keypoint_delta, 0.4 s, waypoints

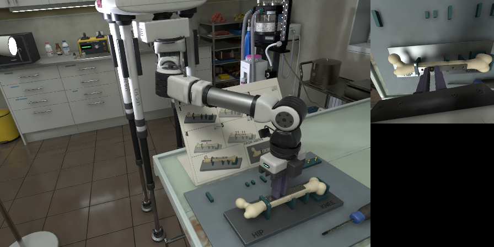R 212 462 493, 0 100 0, 87 0 50, 13. Base. Camera 552, -3 45 89, 100 7 0

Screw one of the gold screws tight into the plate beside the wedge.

R500500500510500506489500494
